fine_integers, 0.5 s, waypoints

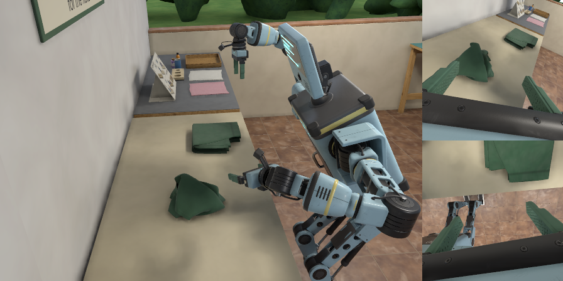R 396 -424 1215, -1 8 -100, 14 -99 -8, 110. L 451 290 1090, 40 -85 -35, -90 -43 1, 110. Base. Camera 599 1358 1764, -3 -89 -46, -100 5 -3
39613,-42416,121481,-30517,-2119,19,11000,45122,28950,109041,18414,-11539,12733,11000,0,0,0

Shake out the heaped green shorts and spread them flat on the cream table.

36301,-43888,118124,-28023,-6542,-485,11000,45132,28933,109039,18422,-11538,12729,11000,1,2,-1
